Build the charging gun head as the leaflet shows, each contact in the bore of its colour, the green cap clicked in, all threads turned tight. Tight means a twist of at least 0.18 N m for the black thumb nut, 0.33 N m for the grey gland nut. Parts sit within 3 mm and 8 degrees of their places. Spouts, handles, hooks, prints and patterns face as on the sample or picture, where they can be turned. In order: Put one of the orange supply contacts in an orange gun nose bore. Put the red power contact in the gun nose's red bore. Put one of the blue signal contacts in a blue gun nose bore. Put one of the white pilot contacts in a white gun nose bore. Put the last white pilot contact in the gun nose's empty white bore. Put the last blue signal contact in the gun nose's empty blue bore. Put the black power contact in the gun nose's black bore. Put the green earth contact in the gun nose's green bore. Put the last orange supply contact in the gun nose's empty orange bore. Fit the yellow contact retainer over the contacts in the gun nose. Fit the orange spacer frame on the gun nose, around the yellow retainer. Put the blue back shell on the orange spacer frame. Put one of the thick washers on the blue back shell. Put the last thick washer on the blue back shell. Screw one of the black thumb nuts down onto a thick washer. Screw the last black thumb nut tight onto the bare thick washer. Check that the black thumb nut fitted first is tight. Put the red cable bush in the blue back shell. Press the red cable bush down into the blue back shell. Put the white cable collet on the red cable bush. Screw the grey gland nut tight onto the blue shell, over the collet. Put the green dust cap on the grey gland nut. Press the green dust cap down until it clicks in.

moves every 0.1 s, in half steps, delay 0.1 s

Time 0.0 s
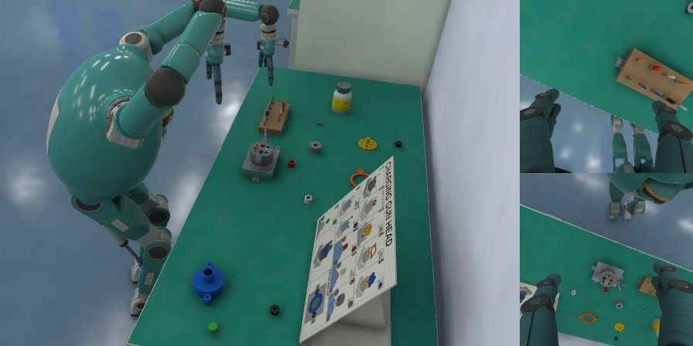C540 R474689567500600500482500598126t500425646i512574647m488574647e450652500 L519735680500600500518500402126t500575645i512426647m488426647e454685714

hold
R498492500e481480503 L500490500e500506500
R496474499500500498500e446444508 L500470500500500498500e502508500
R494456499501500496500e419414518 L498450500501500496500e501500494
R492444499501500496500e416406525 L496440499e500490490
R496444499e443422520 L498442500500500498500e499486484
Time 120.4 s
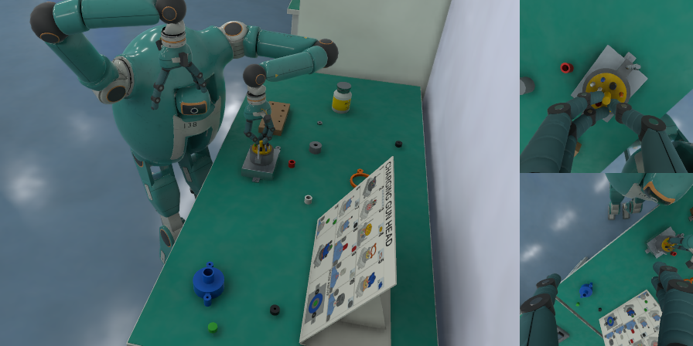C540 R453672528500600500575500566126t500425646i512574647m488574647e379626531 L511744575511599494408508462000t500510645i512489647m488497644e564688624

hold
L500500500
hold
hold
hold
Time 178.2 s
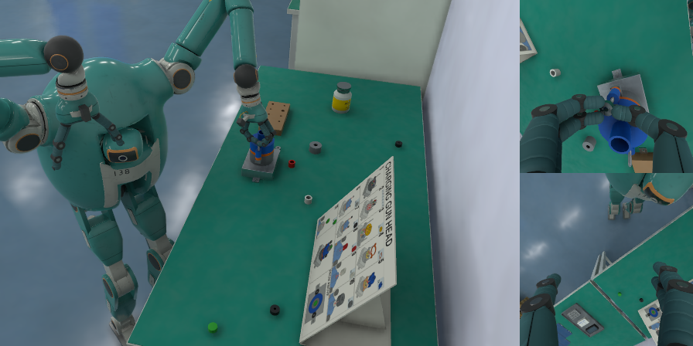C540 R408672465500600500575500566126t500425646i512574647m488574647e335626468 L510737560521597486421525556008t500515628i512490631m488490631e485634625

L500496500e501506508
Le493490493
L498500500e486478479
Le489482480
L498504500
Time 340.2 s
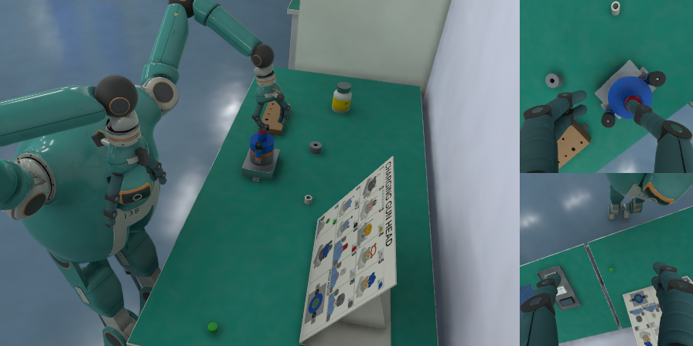C540 R441672427500600500549500587126t500425646i512574647m488574647e372626405 L521729580518598489414511450056t500538645i512464646m488464647e449645618

L500506502
L500504502
hold
L500502500
hold
Lt500498501
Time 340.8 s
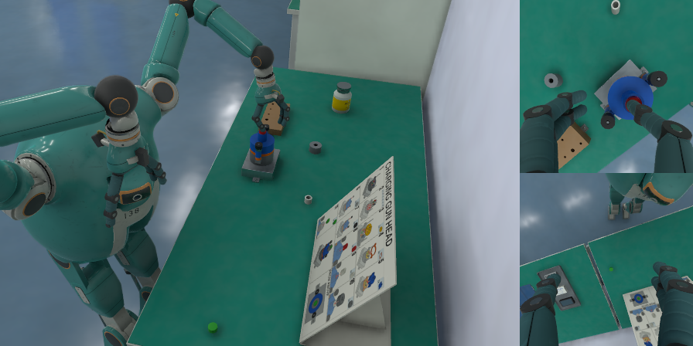C540 R441672427500600500549500587126t500425646i512574647m488574647e372626405 L520730580518598489414510450056t500538645i512464646m488464647e449645618

hold
L500500500504500503500
L502502500504500509500t500498500
L504504501506500511500
L504504501508500512500
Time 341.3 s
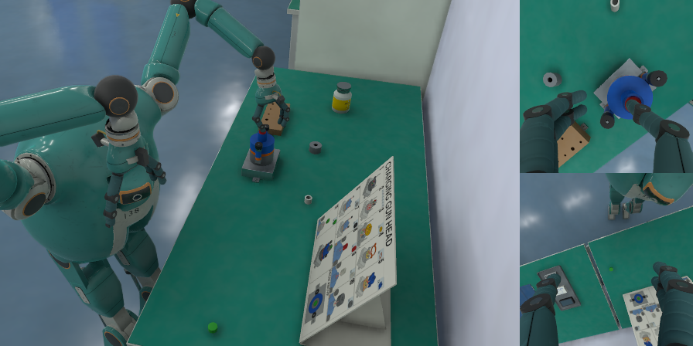C540 R441673427500600500549500587126t500425646i512574647m488574647e372626405 L521731579514599492414508450055t500537646i512464646m488464647e453646618

L502504500508500512500t500498499
L502504500508502514500
L502504500506502513500
L502504500506500511500
L502504500505500507500
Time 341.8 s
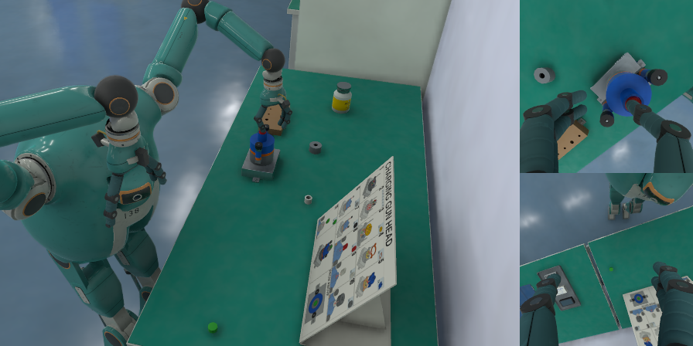C540 R442673427500600500549500587126t500425646i512574647m488574647e372626405 L521731579502600498413501451055t500537645i512464646m488464647e460650618

hold
L500500500
hold
hold
hold
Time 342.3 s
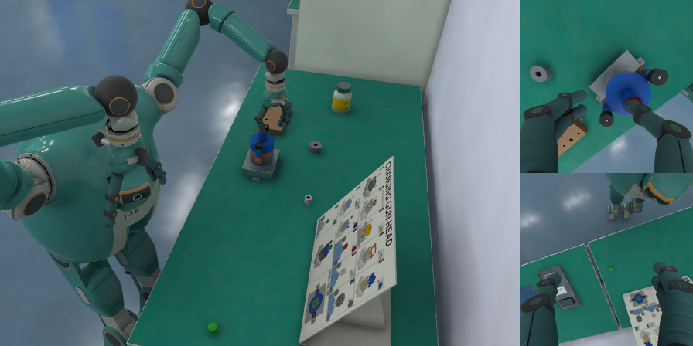C540 R441672427500600500549500587126t500425646i512574647m488574647e372626405 L521732579500600500413500451055t500537645i512464646m488464647e461651618

hold
hold
hold
hold
hold
hold
hold
Lt500499500
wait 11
Lt500499501
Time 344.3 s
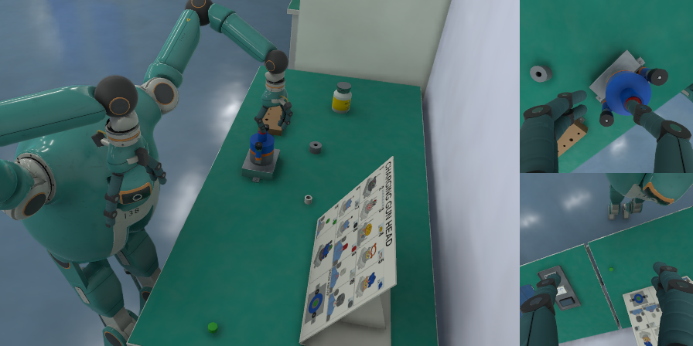C540 R441672427500600500549500587126t500425646i512574647m488574647e372626405 L521732579500600500413500451055t500537646i512464646m488464647e461651618

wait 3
L500502500
L498504500t500500499
L498506500
L500506500
L500506500
L500506500
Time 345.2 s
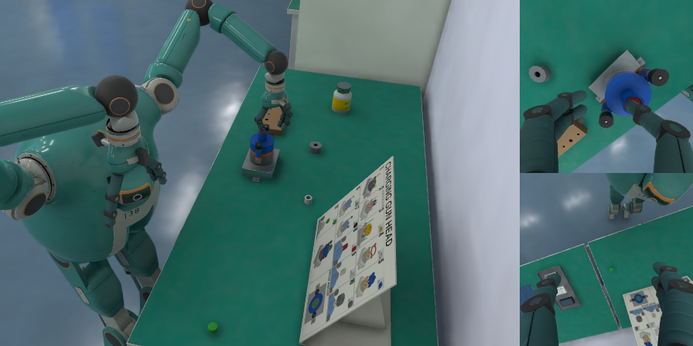C540 R442673427500600500549500587126t500425646i512574647m488574647e372626405 L521733579500600500413500451055t500536645i512464646m488464647e461651618

hold
L500504500
L500504500t500501500
L500506500
L498506500
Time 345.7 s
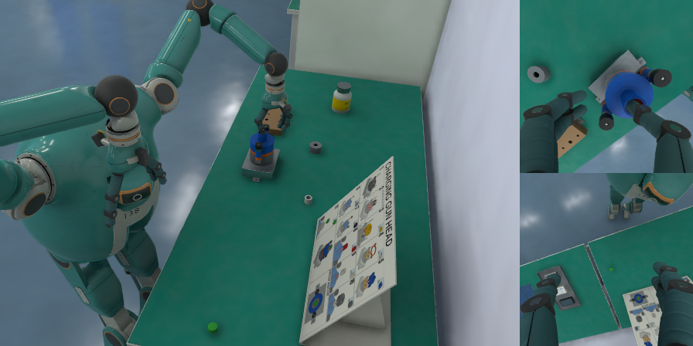C540 R442672427500600500549500587126t500425646i512574647m488574647e372626405 L521734579501600500413500451055t500537645i512464646m488464647e462651618

L498504500
L500504500
L500506500
L500506500
L500506500t500501501
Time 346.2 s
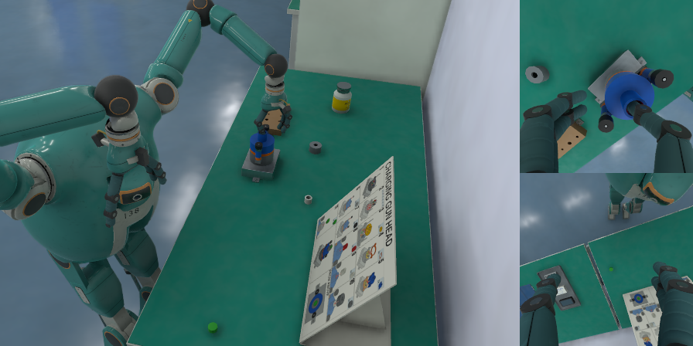C540 R441672427500600500549500587126t500425646i512574647m488574647e372626405 L521735579500600500413500451055t500537645i512464646m488464647e462651618

hold
L500500500t500502501
hold
hold
L500502500
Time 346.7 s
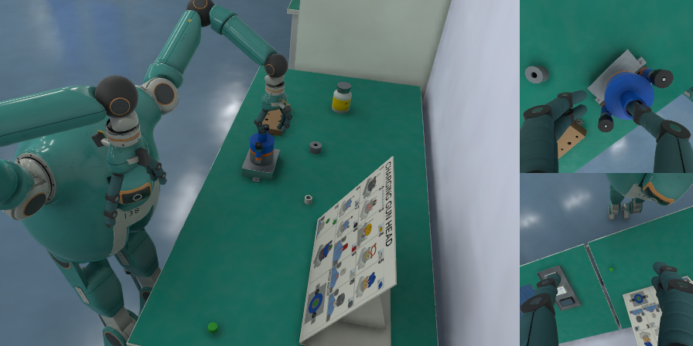C540 R442673427500600500549500587126t500425646i512574647m488574647e372626405 L521735579500600500413500451055t500537645i512464646m488464647e462651618

hold
hold
L502502500499500506500
L502504500494500511500
L502506500491500517500t500503501
L502506502488500520500
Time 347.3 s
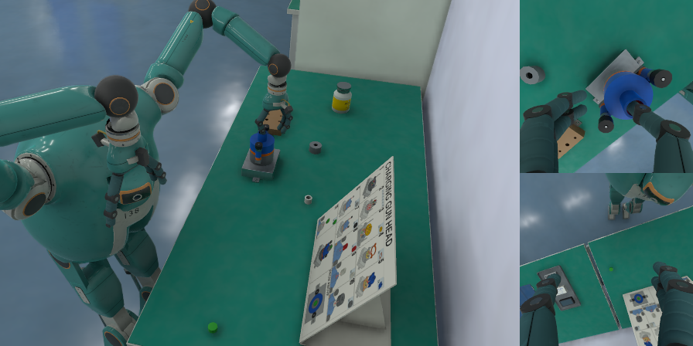C540 R442672427500600500549500587126t500425646i512574647m488574647e372626405 L521735579493600496413492451055t500537646i512464646m488464647e465653618

L502508500488500522500
L502508500488500522500t500502500
L502500500
L500494500497500504500t500501500
L498492500
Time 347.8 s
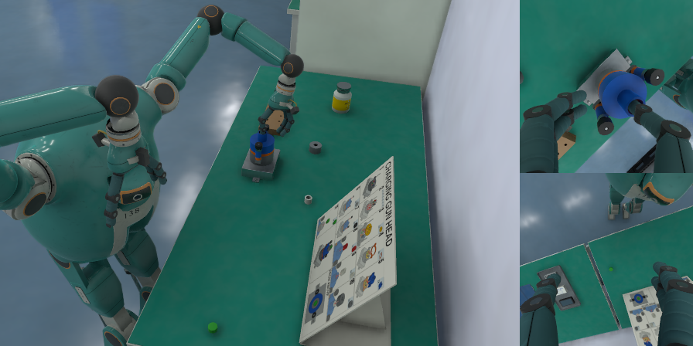C540 R442672427500600500549500587126t500425646i512574647m488574647e372626405 L521736579479597488416475452057t500539646i512464646m488464647e469658618

Lt500499499
hold
hold
L502484500t500499500
L502466498
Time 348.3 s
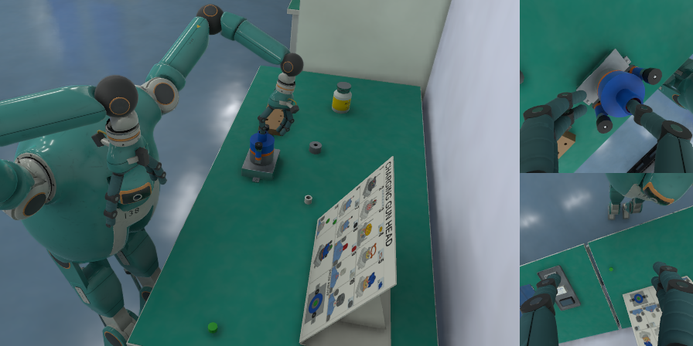C540 R442673427500600500549500587126t500425646i512574647m488574647e372626405 L521734579479597488416475453056t500538645i512464646m488464647e469657618

L506446489502502498500
L513438474503502496500t500496500i500504500m500504500
L530462447503502492500t500488500i500512500m500512500
L547498421505502493500t500488500m500512500
L553520408505504493500t500498500i500502500m500502500
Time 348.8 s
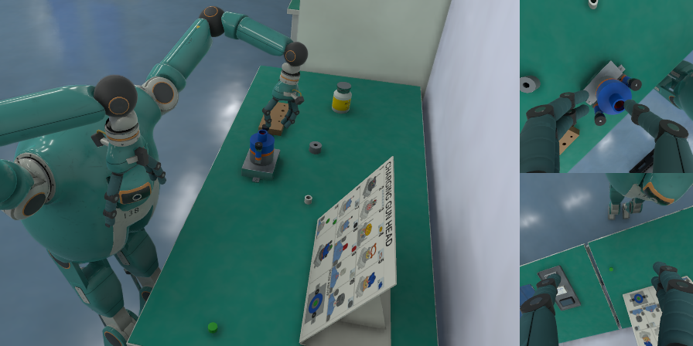C540 R441672427500600500549500587126t500425646i512574647m488574647e372626405 L527724568483598491414481453039t500529646i512472647m488473647e476663616

L553526408506504491500t500494499i500504499m500504499
L551532412504504489500t500499500i500501500m500501500
L548540413504502489500t500494499i500505499m500505499
L546548417504502491500t500492498i500506499m500507499
L545556419504504491500t500499500i500500501m500501500e557550435
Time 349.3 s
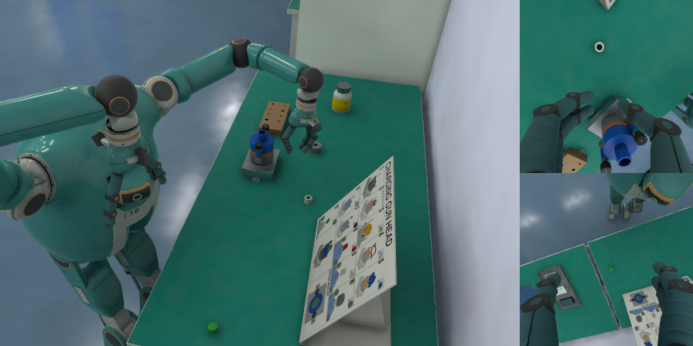C540 R441672427500600500549500587126t500425646i512574647m488574647e372626405 L541734545491599495411490455029t500523645i512477646m488477646e497683603

L542564424506504491500t500497500i500502500m500502500e546544437
L537570433504502489500t500503502i500499501m500498501
L525576454504502491500t500502501
L512578478503502492500
L503560492
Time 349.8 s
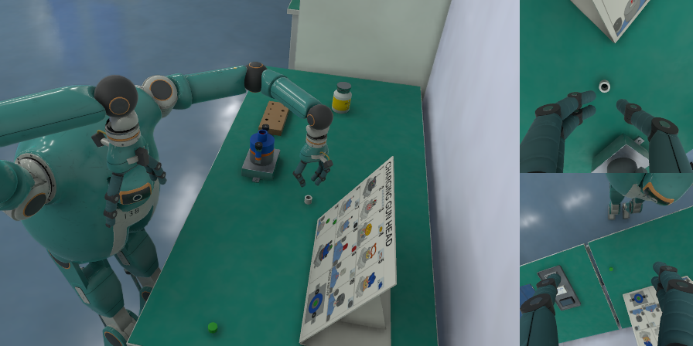C540 R442672427500600500549500587126t500425646i512574647m488574647e372627405 L549753530499600500410499457029t500523646i512477647m488477647e506695590

L500538498
L500520500
hold
hold
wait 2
L500514500
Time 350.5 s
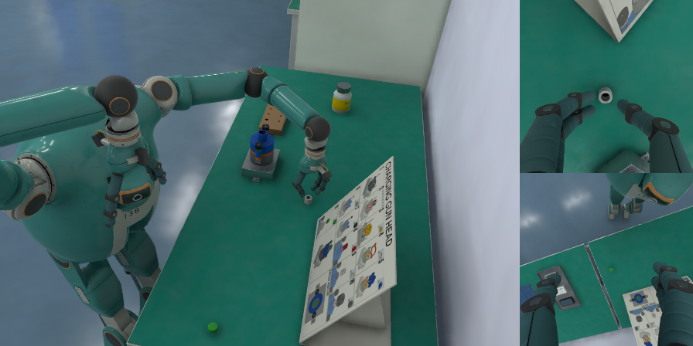C540 R442672427500600500549500587126t500425646i512574647m488574647e372627405 L549759530499600500410500457030t500524646i512477647m488477647e505697589

L498528500500500498500
L498532500
L500526500
L500516500
hold
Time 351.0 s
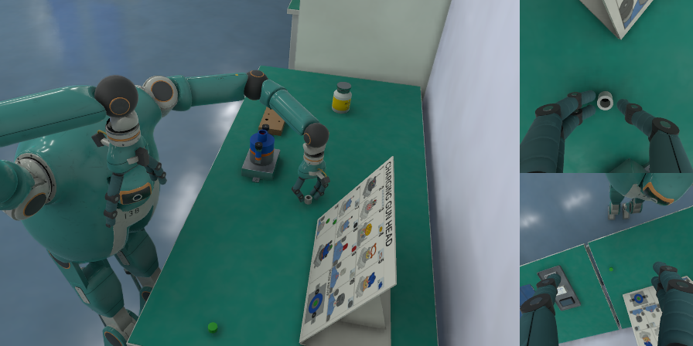C540 R442673427500600500549500587126t500425646i512574647m488574647e372627405 L549765530500600500410500457030t500524646i512477647m488477647e505700589

hold
Lt500496500i500504500m500504500
Lt500495500i500505500m500505500
Lt500495500i500505500m500505500
Lt500495500i500505500m500505500
Lt500495500i500505500m500505500
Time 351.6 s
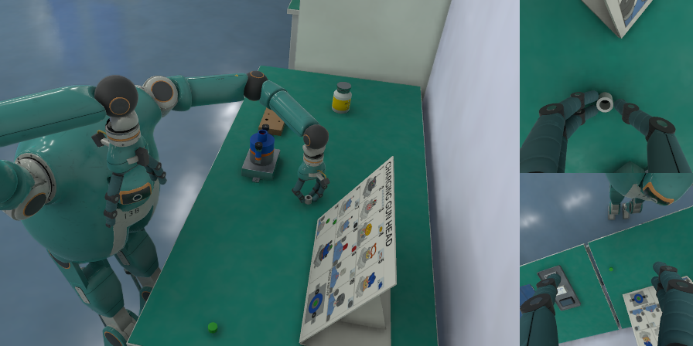C540 R442672427500600500549500587126t500425646i512574647m488574647e372627405 L549765530500600500410500457019t500519646i512482647m488482647e505700589

Lt500495500i500505500m500505500
Lt500499500i500505500m500505500
Lt500498499i500502499m500502499
Lt500494497i500504498m500504498
Lt500489495i500506497m500505497
Li500507497m500506497
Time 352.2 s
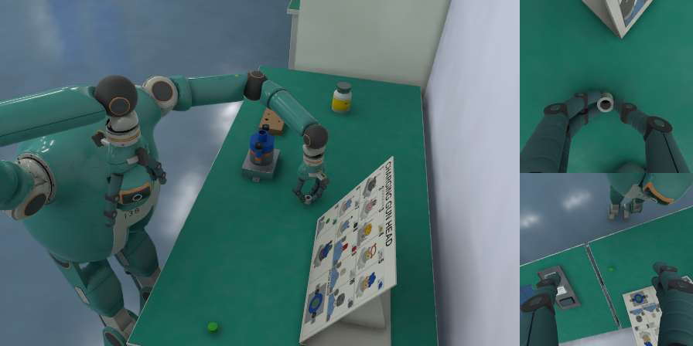C540 R442673427500600500549500587126t500425646i512574647m488574647e372627405 L549765530500600500410500457014t500516645i512485647m488485647e505700589

Lm500507498
Lt500491497m500507498
hold
hold
L500484500
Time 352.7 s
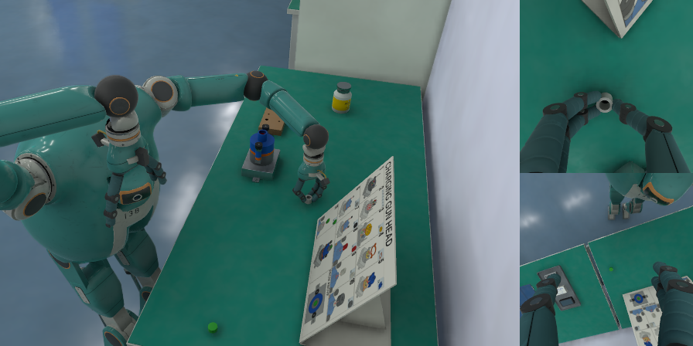C540 R442672427500600500549500587126t500425646i512574647m488574647e372627405 L549765530500600500410500457013t500515645i512485646m488485646e505700589

L500466500
L500436500
L497414504
L484404519
L469410537
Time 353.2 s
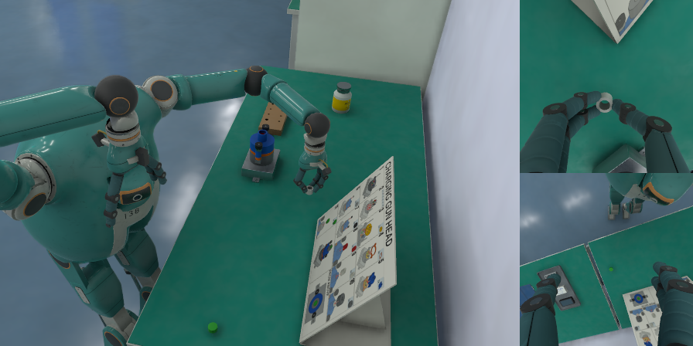C540 R442672427500600500549500587126t500425646i512574647m488574647e372627405 L549750530501600500410501457013t500515645i512485646m488485646e504692592

L456422553e463440556
L446432563500498500500
L441440568
L438446572
L437452576
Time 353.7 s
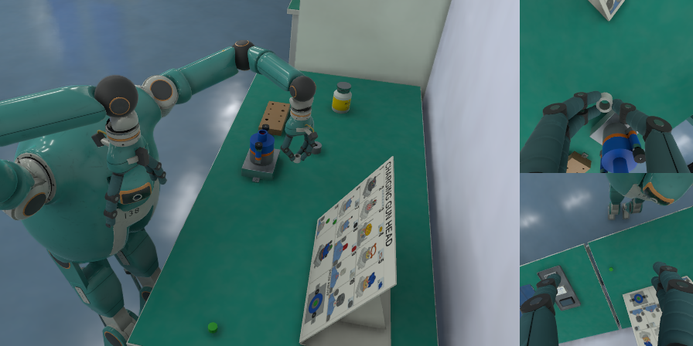C540 R442673427500600500549500587126t500425646i512574647m488574647e372626405 L535730546501600500410501457013t500515645i512485646m488485646e490675609

L435460576500498502500
L433468577
L433476579
L438490574502498500500e394426515
L448504562
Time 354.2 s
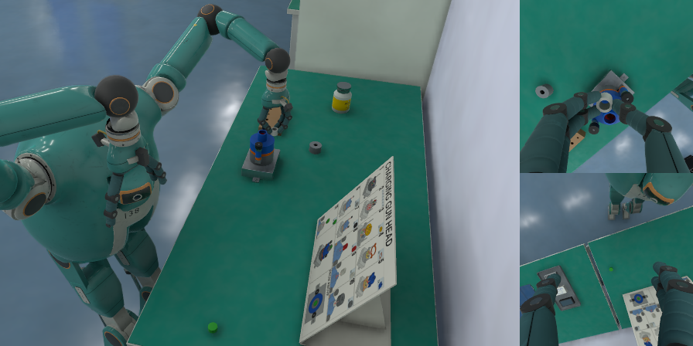C540 R441672427500600500549500587126t500425646i512574647m488574647e372626405 L517721567501600500410501456013t500515645i512485646m488485646e461652619

L468518539
L487526516
L497520504
hold
hold
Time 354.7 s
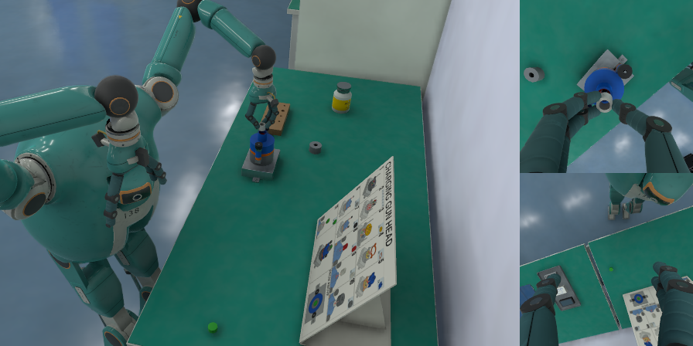C540 R442673427500600500549500587126t500425646i512574647m488574647e372626405 L511726574501600501411501455013t500515645i512485646m488485646e455648619

hold
hold
hold
L504508501498500502500
L504514501
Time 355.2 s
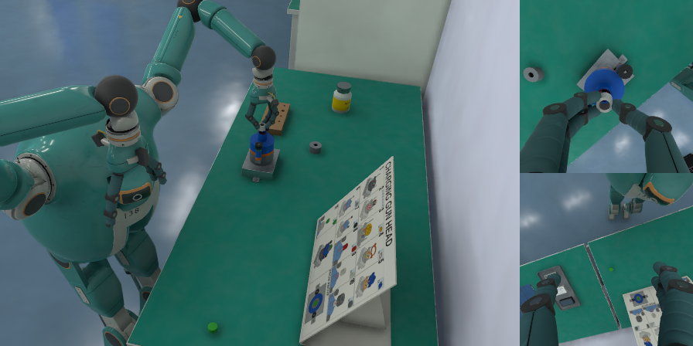C540 R441672427500600500549500587126t500425646i512574647m488574647e372626405 L511726574500600500411500455013t500515645i512485646m488485646e455648619

L504510501
hold
hold
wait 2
L500502500
hold
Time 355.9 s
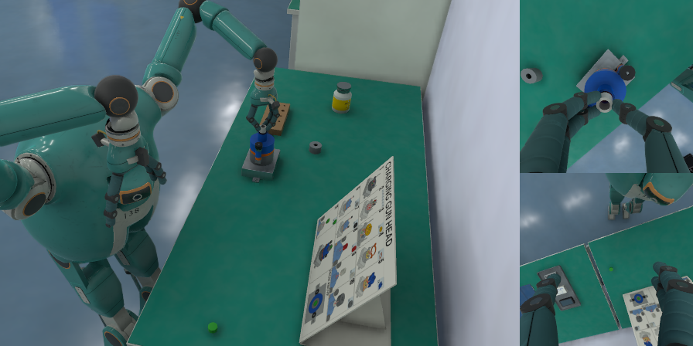C540 R442672427500600500549500587126t500425646i512574647m488574647e372626405 L512728574500600500411500455013t500515645i512485646m488485646e456649619

L500504502
L500504502
L500504500
L502506500
L502506500
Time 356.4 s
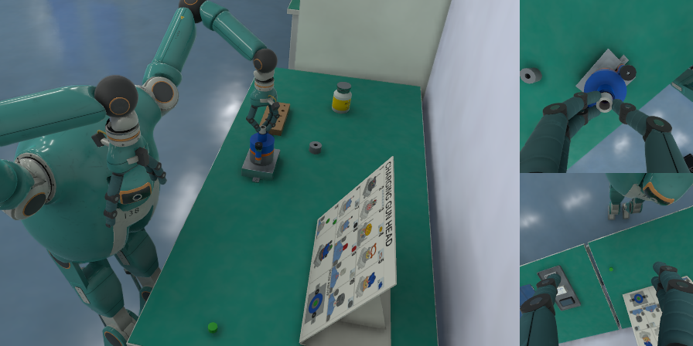C540 R441672427500600500549500587126t500425646i512574647m488574647e372626405 L512729574500600500411500455013t500515645i512485646m488486646e456649619

L500506500
L500500500
hold
hold
hold
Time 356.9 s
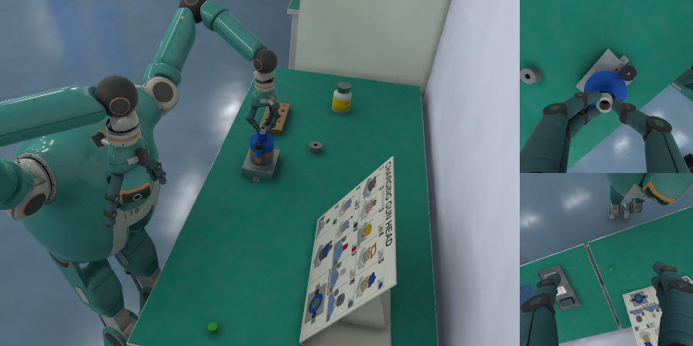C540 R442673427500600500549500587126t500425646i512574647m488574647e372626405 L512729574500600500411500455013t500515645i512485646m488486646e456649619

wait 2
L500500500
L500496500
hold
L500498498
hold
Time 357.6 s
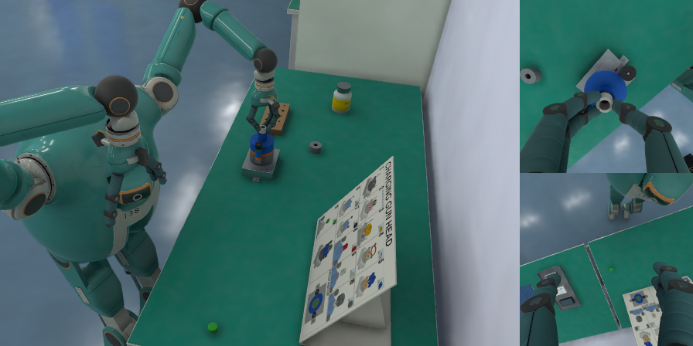C540 R442672427500600500549500587126t500425646i512574647m488574647e372626405 L512728574500600500411500455013t500515645i512485646m488486646e456649619

L500502500
L500504500
L500506500
hold
L500504500
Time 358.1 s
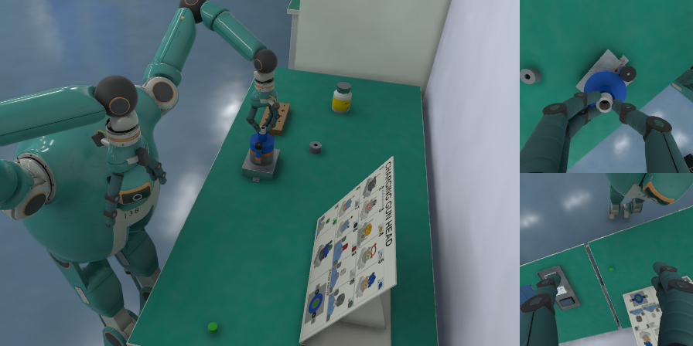C540 R442672427500600500549500587126t500425646i512574647m488574647e372626405 L512729574500600500411500455013t500515645i512485646m488486646e457649619

L500506500
L500506500
L500506500
hold
L500504500
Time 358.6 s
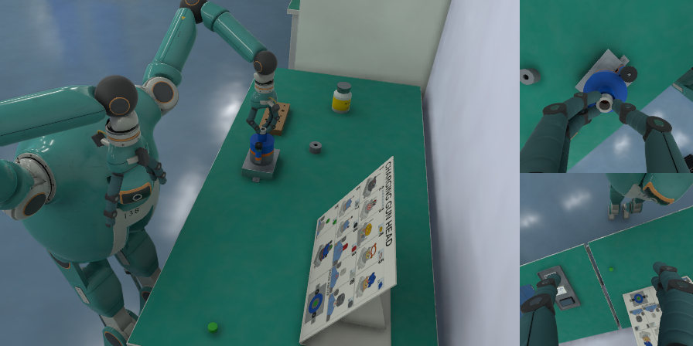C540 R441672427500600500549500587126t500425646i512574647m488574647e372626405 L512730574500600500411500455013t500515645i512485646m488486646e457649619

L500500500
hold
hold
hold
hold
hold
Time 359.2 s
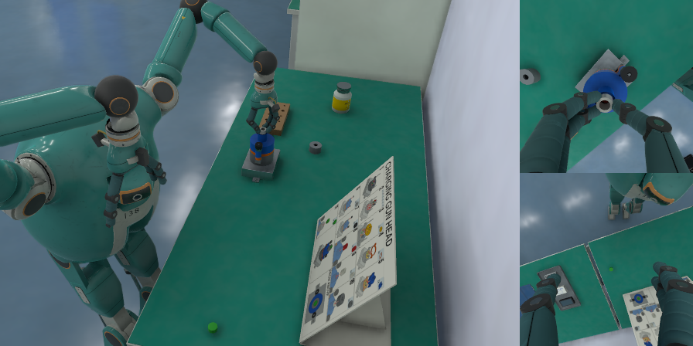C540 R441672427500600500549500587126t500425646i512574647m488574647e372626405 L512730574500600500411500455013t500515645i512485646m488486646e457649619

Lt500496499i500504499m500504499
Lt500499500i500501500m500501500
Lt500501500i500498500m500498500
Lt500503500i500497500m500497500
Lt500504500i500496500m500496500
Li500496500m500496500
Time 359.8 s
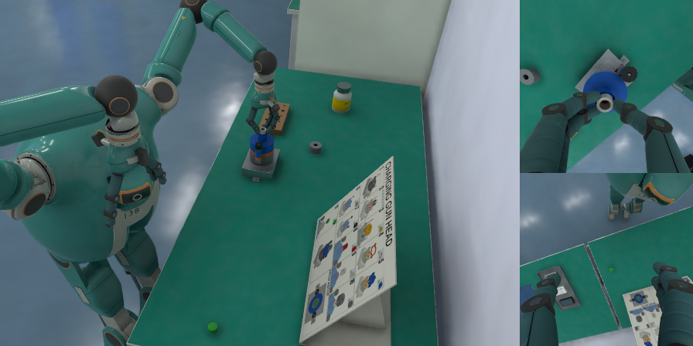C540 R441672427500600500549500587126t500425646i512574647m488574647e372626405 L512730574500600500411500455017t500518646i512483646m488484646e457649619

Lm500496500
Lt500502500m500497500
hold
hold
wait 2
L502486500
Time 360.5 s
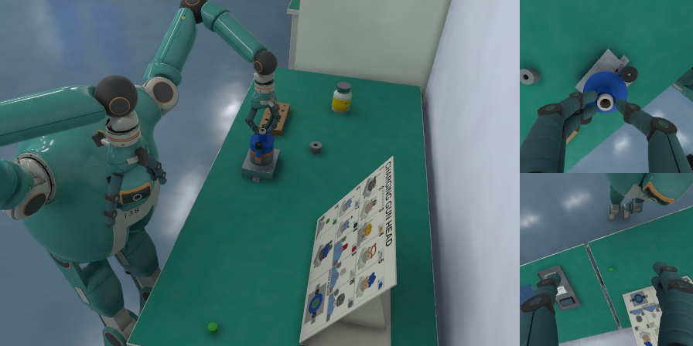C540 R442672427500600500549500587126t500425646i512574647m488574647e372626405 L512730574500600500411500455025t500522646i512479646m488479646e457649619

L506470503500498500500
L526466513500488500500
L549474523500478500500t500504500i500496500m500496500
L566492530500470500500t500512500i500488500m500488500
L573508534500466500500t500514500i500486500m500486500
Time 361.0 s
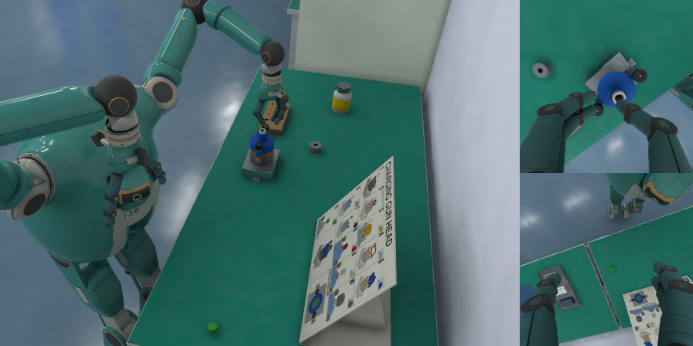C540 R441672427500600500549500587126t500425646i512574647m488574647e372626405 L521724578500600500418500443032t500525646i512476647m488476647e460651619

L573518534500464500500m500489500
L571522533502464500500
L571526533502464500500
L569530533500464498500
L569534533500464498500
